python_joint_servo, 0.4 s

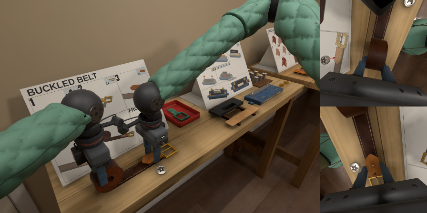R joints -46 128 38 129 102 -63 -6, 592 -274 27, 0 0 -100, 93 -36 0, 37. L joints 89 20 -85 108 90 -95 -23, 654 -108 59, 0 1 -100, -93 36 0, 38. Torso joints 485. Camera 325 102 470, 46 -74 -50, -86 -51 -2
right.servo_j([-0.797, 2.238, 0.658, 2.258, 1.774, -1.095, -0.109])
right.gripper.move(0.037)
left.servo_j([1.557, 0.342, -1.481, 1.883, 1.573, -1.660, -0.397])
left.gripper.move(0.038)
torso.move(0.485)

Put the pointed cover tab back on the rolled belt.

right.servo_j([-0.804, 2.240, 0.653, 2.259, 1.763, -1.086, -0.104])
right.gripper.move(0.000)
left.servo_j([1.556, 0.343, -1.480, 1.883, 1.574, -1.658, -0.398])
left.gripper.move(0.000)
